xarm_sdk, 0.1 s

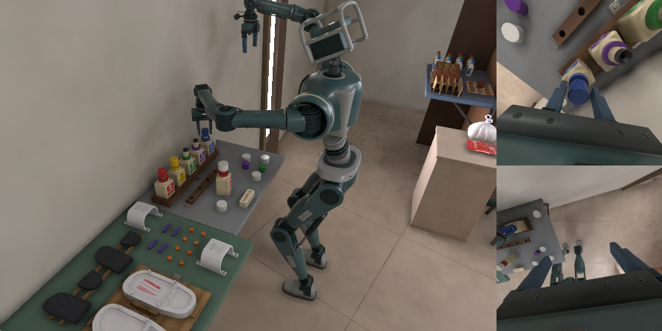R 505 -237 463, 0 0 -100, 0 -100 0, 110. L 568 140 150, 0 1 -100, 82 58 0, 44. Base. Camera -225 1368 985, 34 -74 -58, -91 -42 1
right.set_servo_cartesian([505.2, -237.1, 462.9, -180.0, 0.0, 0.0])
right.set_gripper_position(850)
left.set_servo_cartesian([567.8, 139.5, 150.2, 179.9, -0.3, 125.3])
left.set_gripper_position(341)
base.move(0.0, 0.0, 0.0)

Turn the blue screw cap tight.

right.set_servo_cartesian([505.2, -237.3, 462.8, -180.0, 0.0, 0.0])
left.set_servo_cartesian([567.2, 138.2, 150.2, 180.0, -0.1, 153.5])
base.move(0.1, 0.0, 0.0)
